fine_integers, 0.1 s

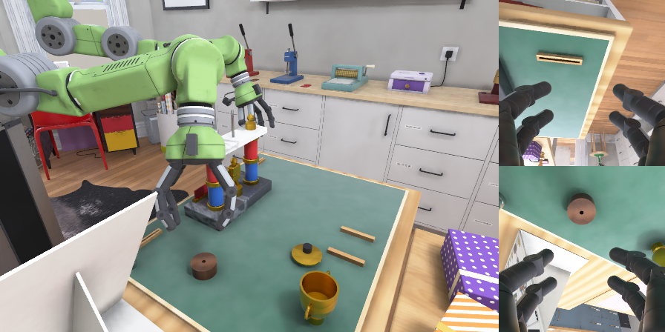R 540 -346 136, 0 -43 -90, 100 2 -1, 61, tips 19 -38 147, 18 39 146, -18 38 146, -18 -39 146. L 669 151 113, 38 -20 -90, 48 88 0, 68, tips 18 42 146, 18 -42 146, -18 -42 147, -18 42 146. Base. Camera 621 -734 424, 1 90 -45, 100 -2 -1
54026,-34640,13627,19516,20015,-4574,6111,1870,-3845,14672,1842,3867,14650,-1842,3846,14636,-1842,-3868,14647,66933,15064,11327,6662,26194,-1470,6777,1801,4184,14627,1842,-4193,14621,-1842,-4189,14663,-1842,4166,14648,0,0,0

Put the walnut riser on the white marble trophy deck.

54024,-34655,8557,19427,19962,-4518,6084,1792,-3925,14631,1842,3843,14647,-1842,3818,14618,-1842,-3848,14646,66938,15068,11317,6664,26204,-1475,6778,1802,4199,14627,1842,-4240,14617,-1842,-4191,14665,-1842,4215,14650,-5,-2,-2
